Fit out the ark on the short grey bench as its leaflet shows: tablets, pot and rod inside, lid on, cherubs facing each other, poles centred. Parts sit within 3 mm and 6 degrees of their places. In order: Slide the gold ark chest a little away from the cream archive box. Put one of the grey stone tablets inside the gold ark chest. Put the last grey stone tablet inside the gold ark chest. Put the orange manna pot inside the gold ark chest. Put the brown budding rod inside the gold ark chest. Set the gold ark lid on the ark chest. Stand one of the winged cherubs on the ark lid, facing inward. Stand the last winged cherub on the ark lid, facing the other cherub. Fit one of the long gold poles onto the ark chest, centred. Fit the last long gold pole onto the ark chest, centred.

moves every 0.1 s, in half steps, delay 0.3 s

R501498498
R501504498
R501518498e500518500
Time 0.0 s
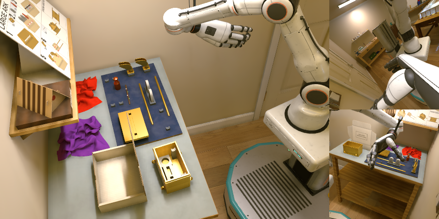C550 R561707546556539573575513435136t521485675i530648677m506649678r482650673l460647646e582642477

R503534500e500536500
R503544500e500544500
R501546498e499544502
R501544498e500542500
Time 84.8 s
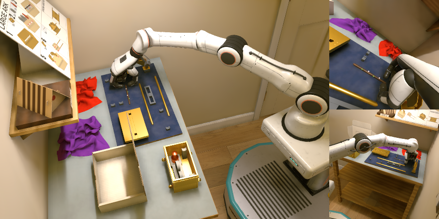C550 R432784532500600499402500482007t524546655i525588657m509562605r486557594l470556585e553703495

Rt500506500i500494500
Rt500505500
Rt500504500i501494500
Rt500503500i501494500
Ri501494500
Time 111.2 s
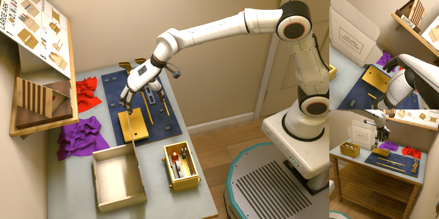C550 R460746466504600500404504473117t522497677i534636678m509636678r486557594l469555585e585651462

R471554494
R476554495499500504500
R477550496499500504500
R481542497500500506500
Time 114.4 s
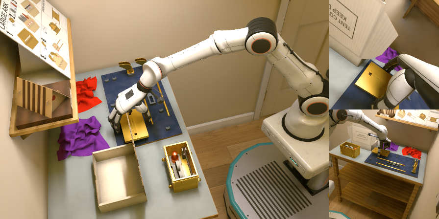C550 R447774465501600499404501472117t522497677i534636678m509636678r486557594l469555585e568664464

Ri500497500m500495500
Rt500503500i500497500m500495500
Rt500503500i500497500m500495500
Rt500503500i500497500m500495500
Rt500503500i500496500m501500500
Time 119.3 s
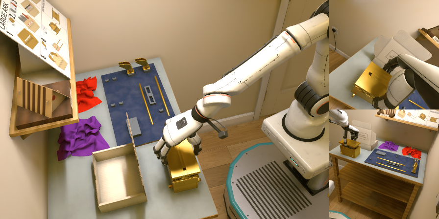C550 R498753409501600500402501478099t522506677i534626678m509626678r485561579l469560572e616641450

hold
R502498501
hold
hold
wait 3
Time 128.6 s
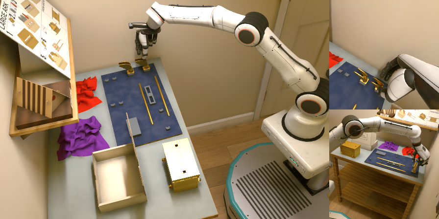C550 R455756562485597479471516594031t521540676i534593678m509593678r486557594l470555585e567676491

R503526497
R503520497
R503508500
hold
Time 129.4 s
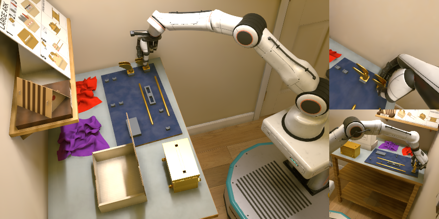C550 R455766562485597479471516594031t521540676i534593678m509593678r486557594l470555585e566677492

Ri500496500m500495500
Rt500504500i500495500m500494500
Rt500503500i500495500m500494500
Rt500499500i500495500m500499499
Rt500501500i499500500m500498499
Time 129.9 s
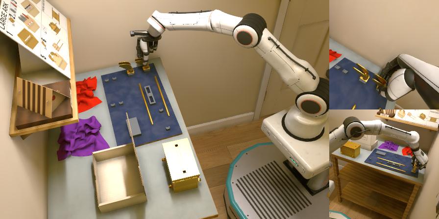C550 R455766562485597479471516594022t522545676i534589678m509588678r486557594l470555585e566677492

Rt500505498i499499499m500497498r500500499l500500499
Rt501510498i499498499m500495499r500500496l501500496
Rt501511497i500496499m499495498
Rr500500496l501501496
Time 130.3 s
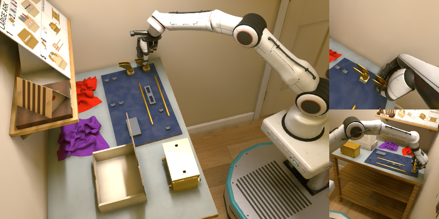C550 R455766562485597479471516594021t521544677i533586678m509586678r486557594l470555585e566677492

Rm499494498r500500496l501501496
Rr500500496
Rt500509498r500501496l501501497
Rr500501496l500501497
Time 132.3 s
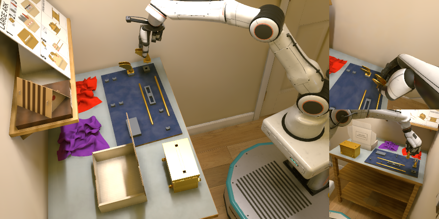C550 R462736537480596483494516599018t521546676i534586678m509585678r485561580l469559572e578658473

R532500393497528497500
R531500394498528496500
R531500394498530496500
R531502394497530497500
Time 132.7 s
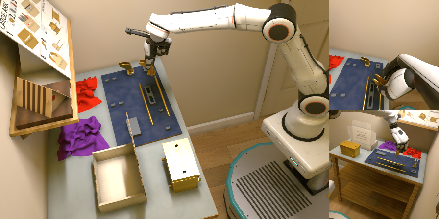C550 R468736515476596488515516598018t521546676i534586678m509585678r485561580l469559572e583652464

R531502397498528499500
R531502397498528496500
R529500396498528496500
R529500396497528497500
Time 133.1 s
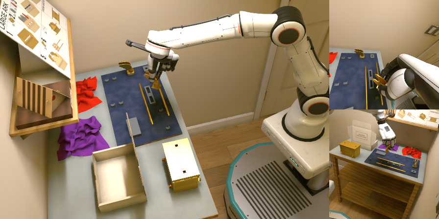C550 R474736493475597494537515592018t521546676i534586678m509585678r485561580l469559572e585651456

R531502394497528497500
R531502394497528497500
R529502396498528499500
R531502397498528499500
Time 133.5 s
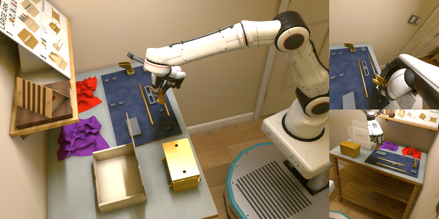C550 R481736471475597500556515582018t521546676i534586678m509585678r485561580l469559572e584652449

R529502396497528497500
R531500394497530497500
R529500396497530500500
R528502397497528500500
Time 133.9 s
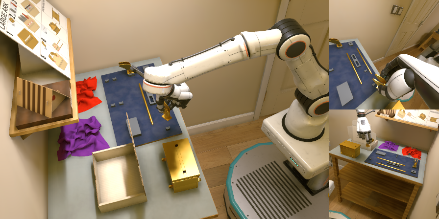C550 R487736449475597506572514568018t521546676i534586678m509585678r485561580l469559572e581654442

R529502396498528499500
R530500399498528499500
R530500399496528499500
R530502399496528499500
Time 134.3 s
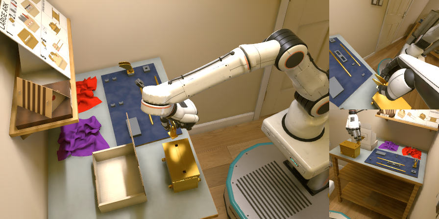C550 R493736426477597511585514551018t521546676i534586678m509585678r485561580l469559572e577658434

R526504406497526500500
R519512429497520500500
R514520454497512500500
R507516480497506500500
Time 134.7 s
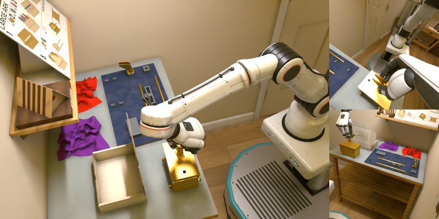C550 R499736405480597516594514532018t521546676i534586678m509585678r485561580l469559572e574664425

Ri499495498m500495498
hold
hold
R502500501498500499500
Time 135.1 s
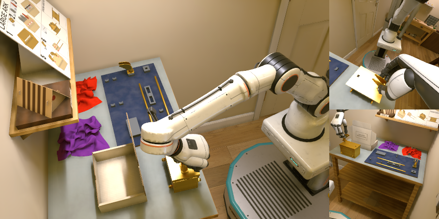C550 R501739396481597518596514524018t521546676i534586678m509585678r485561580l469559572e572666423

hold
hold
hold
hold
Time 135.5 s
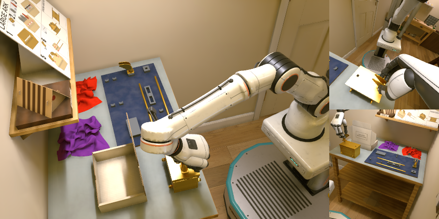C550 R501739396482597516596514524018t521546676i534586678m509585678r485561580l469559572e572666423

hold
R500500503
R500504503500498497500
R500506503
R500508503500498497500
R500506503500498497500
R500506503500498497500
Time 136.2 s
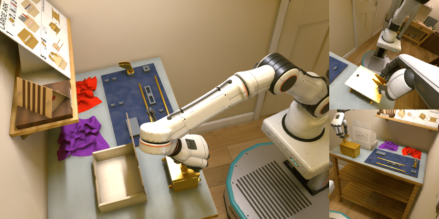C550 R501740396483597516596513525018t521546676i534586678m509585678r485561580l469559572e571667423

R502506501
R502506501
R502506501
R502506501
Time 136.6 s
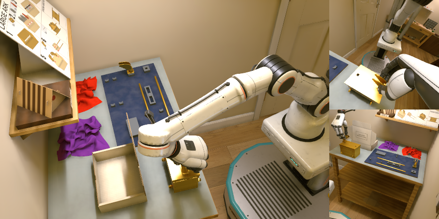C550 R501742396485598516596511526018t521546676i534586678m509585678r485561580l469559572e570668422

R502506501
R503506503
R503504503
R500502503
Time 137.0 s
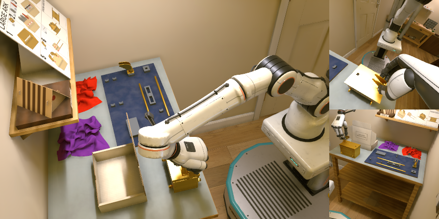C550 R501744396485598516596511526018t521546676i534586678m509585678r485561580l469559572e570669422

hold
R502500501
hold
hold
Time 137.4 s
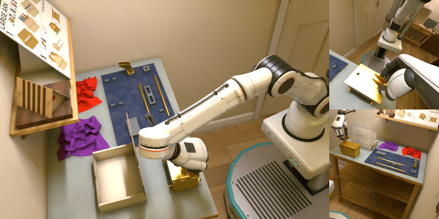C550 R501744396485598516596511526018t521546676i534586678m509585678r485561580l469559572e570668422

Rt500505499i500498500m500497499
Rt499500500i500499500m500499500
Rt500499500i500501500m500501500
Rt500498500i500502500m500502500
Rt500498500i500503500m500503500
Rt500498500i500503500m500503500
Rt500496500i500504500m500506500r500497504l501497503
Rt500497500i500504500r501496505l500498504
Rr500498509l501497508
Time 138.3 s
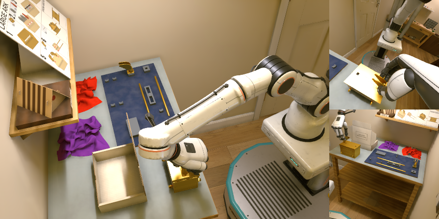C550 R501745396485598516596511526024t521543677i534589678m509588679r485561580l469559572e570669422

Rr500499506l500500505
Rm500500499l501499503
Rr500500503l501500502
Rr500500503l501500502
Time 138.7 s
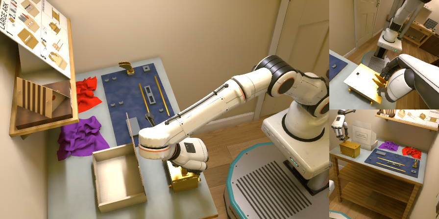C550 R501745396485598516596511526031t521540677i534593678m509593679r486558588l469556580e570668422

Rr500500503l501500502
Rr500500503l500500503
hold
hold
Rl501499501
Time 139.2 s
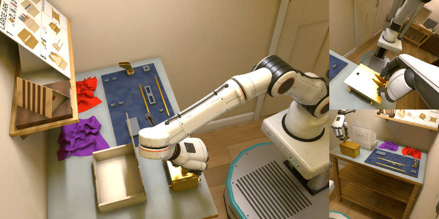C550 R501744396485598516596511526031t521540677i534593678m509593678r486557592l470556582e570668422

hold
R502500504
hold
R502498504
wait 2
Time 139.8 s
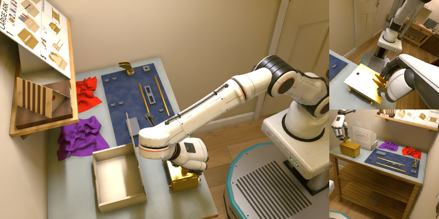C550 R501745397485598516596511526031t521540677i534593678m509593678r486557594l470555585e570668422

R502478501
R500458503
R498448511500498500500
R492456525502494501500
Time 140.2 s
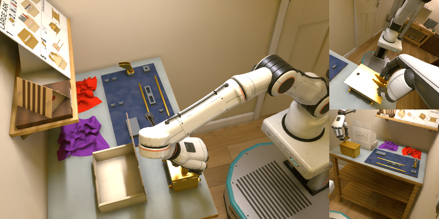C550 R501743397485598516596511526032t521540677i534593678m509593678r486557594l470555585e571668423

R480472554502486501500
R470490583504478501500
R465500599504474501500
R463500600506474502500
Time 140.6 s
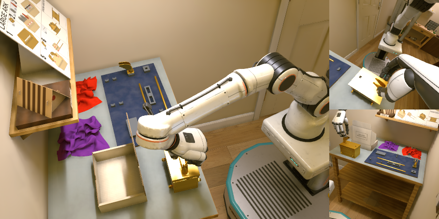C550 R499734402483597515594512531032t521540677i534593678m509593678r486557594l470555585e571666425

R463498598506474502500
R462498599506474502500
R463498600506474502500
R463498600505472504500
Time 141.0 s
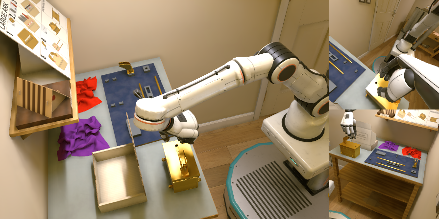C550 R490734423479597514586512549032t521540677i534593678m509593678r486557594l470555585e573662432

R463498600505472504500
R463498600507474504500
R462498599507474504500
R462498599505474504500
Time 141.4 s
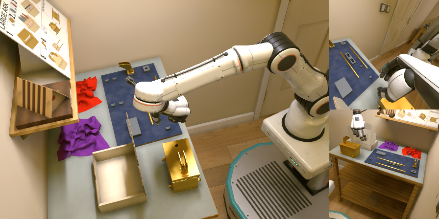C550 R482734444475596511574512566032t521540677i534593678m509593678r486557594l470555585e575658439

R463498600505474504500
R463498600506474502500
R462498599507474504500
R462498599506474505500
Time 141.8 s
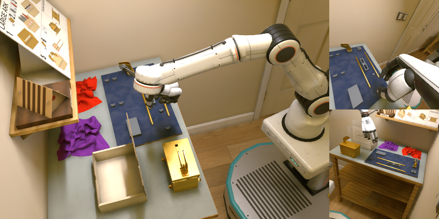C550 R473735466472596508559511580032t521540677i534593678m509593678r486557594l470555585e576656446

R463498598505474504500
R463496600505472504500
R463496600506472505500
R463496600505474507500
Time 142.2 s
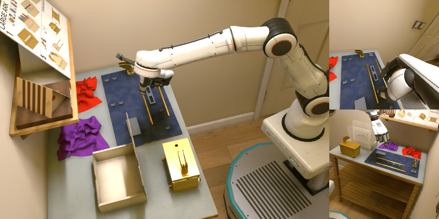C550 R464735487470595505542509590032t521540677i534593678m509593678r486557594l470555585e576656453

R463496598505474507500
R462496599506474505500
R462498599506474505500
R460498601506474505500
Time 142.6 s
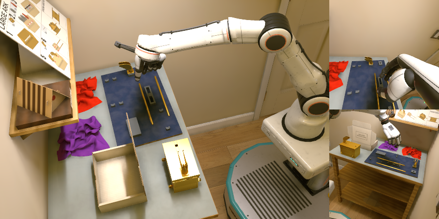C550 R455735508467594500523508597032t521540677i534593678m509593678r486557594l470555585e575657461

R462498599505474507500
R463500598505474507500
R465508592505476507500
R468520586505478504500
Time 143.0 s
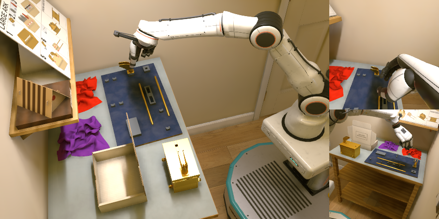C550 R446735529466594496502505600032t521540677i534593678m509593678r486557594l470555585e571662470

R473536571505482504500
R479548558503484505500
R485556542503488505500
R488556532503492505500
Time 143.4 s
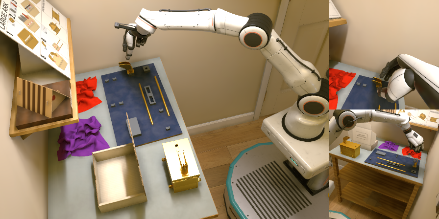C550 R439740547466594492485503599032t521540677i534593678m509593678r486557594l470555585e566671480

R489554522
R494544516502498504500
R498524509
hold
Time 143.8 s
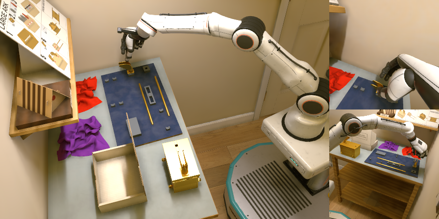C550 R436752555465593490478502598032t521540677i534593678m509593678r486557594l470555585e562677485

hold
R503498497500500500500
R501498498
hold
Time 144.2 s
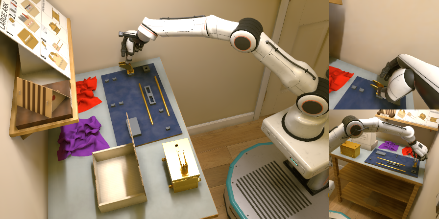C550 R435756556464593491478501597032t521540677i534593678m509593678r486557594l470555585e562678486

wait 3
R503498497
R504496495
hold
hold
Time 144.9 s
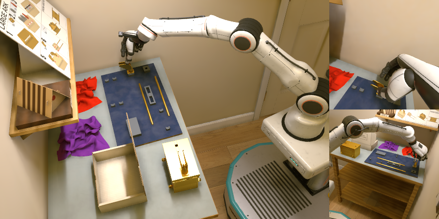C550 R435756556464593490477501597032t521540677i534593678m509593678r486557594l470555585e562678486

hold
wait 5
R501514498500498500500
R501530498
R501538498
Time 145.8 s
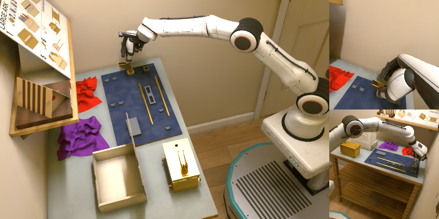C550 R436756556464593490477501597032t521540677i534593678m509593678r486557594l470555585e562678486

R503532500502500501500
R504526498
R504520498
R501508498
